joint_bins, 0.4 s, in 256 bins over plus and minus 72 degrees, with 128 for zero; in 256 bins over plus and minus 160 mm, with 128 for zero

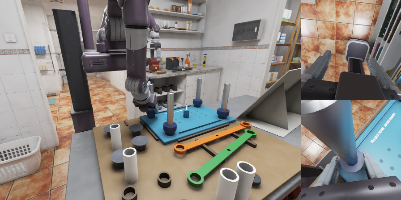R joints 92 37 65 89 51 36 -13, 160 -303 922, 47 50 -72, 73 -68 0, 57. L joints -1 23 13 106 0 38 1, 440 179 1136, 0 0 -100, 0 -100 0, 94. Torso joints 873. Base. Camera -109 -884 1192, 40 86 -32, 90 -43 -2

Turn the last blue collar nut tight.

124 129 125 126 129 130 132 152 128 129 128 127 128 128 128 255 128 128 128 128
